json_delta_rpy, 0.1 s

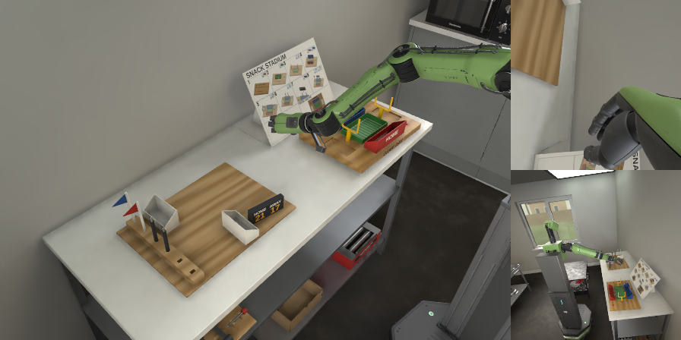R 287 -753 1031, -39 -66 -64, 80 -59 12, 16, tips 15 31 124, 21 63 125, 4 62 125, -12 63 121. Base. Camera 1117 176 1917, -46 -60 -65, -79 61 0

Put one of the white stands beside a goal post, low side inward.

{"base": {"forward": 2.3, "left": 0.0, "turn_left": 0.1}}
